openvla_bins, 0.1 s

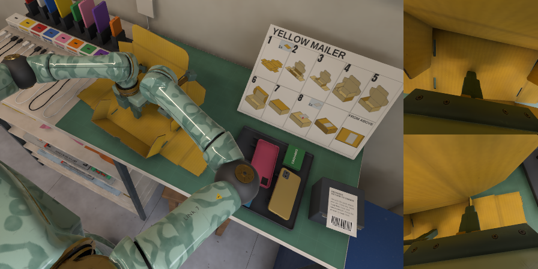R -67 -69 826, 17 23 96, 82 50 -26, 0. L -219 -69 895, 0 57 82, 81 49 -34, 0. Base. Camera 747, 7 -54 -84

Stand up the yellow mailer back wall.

127 129 129 128 128 128 0 128 128 128 128 128 128 0 128 128 128
